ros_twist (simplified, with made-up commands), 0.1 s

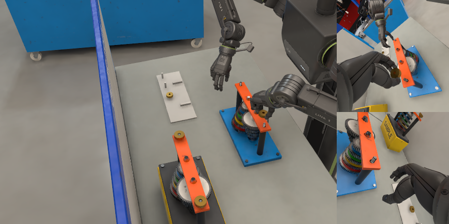R 389 -47 135, 0 0 -100, 71 70 0, 48, tips 13 9 105, 20 69 105, 5 70 105, -8 34 56, -18 33 50. L 345 222 213, 1 -1 -100, -25 97 -1, 22, tips 13 -23 104, 20 -59 105, 5 -57 105, -9 -35 47, -19 -35 43. Base. Camera 756 980 1047, -10 -71 -70, -97 21 -8

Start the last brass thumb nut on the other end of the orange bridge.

right_twist: {linear: {x: 0.000, y: 0.000, z: 0.000}, angular: {x: 0.00, y: 0.00, z: 0.00}}
right_gripper: {position: 0.049}
right_thumb: {thumb_x: 0.000, thumb_y: 0.000, thumb_z: 0.000}
right_index: {index_x: 0.000, index_y: 0.000, index_z: 0.000}
right_middle: {middle_x: 0.000, middle_y: 0.000, middle_z: 0.000}
right_ring: {ring_x: 0.000, ring_y: 0.000, ring_z: 0.000}
right_little: {little_x: 0.000, little_y: 0.000, little_z: 0.000}
left_twist: {linear: {x: -0.001, y: -0.002, z: 0.003}, angular: {x: 0.00, y: 0.00, z: 0.00}}
left_gripper: {position: 0.008}
left_thumb: {thumb_x: 0.000, thumb_y: 0.000, thumb_z: 0.000}
left_index: {index_x: 0.000, index_y: 0.000, index_z: 0.000}
left_middle: {middle_x: 0.000, middle_y: 0.000, middle_z: 0.000}
left_ring: {ring_x: 0.000, ring_y: 0.000, ring_z: 0.000}
left_little: {little_x: 0.000, little_y: 0.000, little_z: 0.000}
cmd_vel: {linear: {x: 0.000, y: 0.000}, angular: {z: 0.00}}
